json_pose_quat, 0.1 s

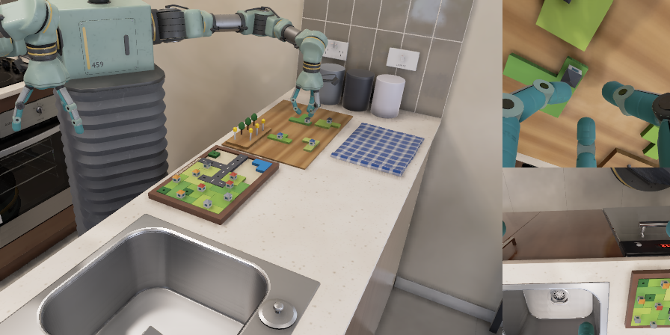R 424 -222 234, 0 0 -100, 0 100 0, 142, tips 0 -82 147, 71 41 147, -71 41 147. L 295 628 66, 0 0 -100, 100 3 0, 33, tips 0 25 147, 21 -12 146, -21 -12 146. Base. Camera 1512 -333 694, -74 45 -49, 50 87 5
{"right": {"position": [0.424, -0.222, 0.234], "rotation": [0.001, 0.000, -1.000, 0.000], "gripper": 0.142, "thumb": [0.000, -0.082, 0.147], "index": [0.071, 0.041, 0.147], "middle": [-0.071, 0.041, 0.147]}, "left": {"position": [0.295, 0.628, 0.066], "rotation": [0.001, -0.697, -0.717, 0.001], "gripper": 0.033, "thumb": [0.000, 0.025, 0.147], "index": [0.021, -0.012, 0.146], "middle": [-0.021, -0.012, 0.146]}, "base": [0.000, 0.000, 0.000]}

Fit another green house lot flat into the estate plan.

{"left": {"position": [0.285, 0.643, 0.055], "rotation": [0.001, -0.697, -0.717, -0.001], "thumb": [0.000, 0.024, 0.147]}}
